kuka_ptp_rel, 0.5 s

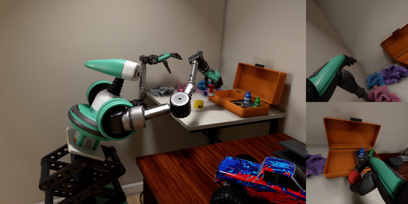R joints 129 20 -64 71 57 -93 83, 737 -58 131, 23 37 -90, 86 -52 0, 37, tips 15 17 124, 24 68 125, 6 68 126, -10 42 56, -22 42 51. L joints 84 14 6 120 16 -91 2, 647 277 204, 76 -1 -64, -64 1 -76, 96, tips 15 12 123, 21 -106 124, 4 -106 125, -13 -107 122, -28 -104 102. Torso joints 37. Base. Camera -102 -1298 498, 33 89 -31, 94 -35 1

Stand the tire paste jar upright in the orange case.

R: PTP_REL {A1 0.54, A2 2.30, A3 0.65, A4 -8.63, A5 -1.74, A6 2.57, A7 -5.56}
R: GRIP(21.7)
L: PTP_REL {A1 -0.09, A2 0.00, A3 0.04, A4 0.07, A5 0.02, A6 0.00, A7 -0.01}
